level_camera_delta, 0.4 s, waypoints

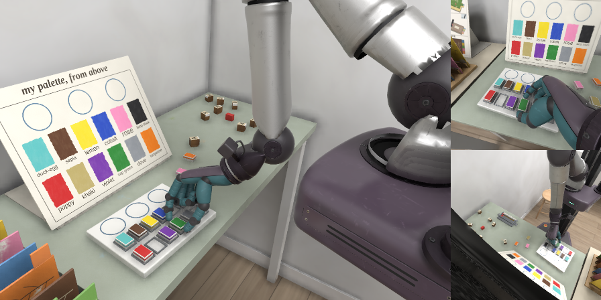R -60 462 509, -33 83 -45, -80 0 60, 20, tips 16 22 124, 16 70 125, 7 45 63, -10 43 56, -22 42 51. Base. Camera 496, 3 50 86, 100 -6 0

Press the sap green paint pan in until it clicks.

R515480490493500491499t500500500i499500500m500498506r500498503l500498503 B500500500
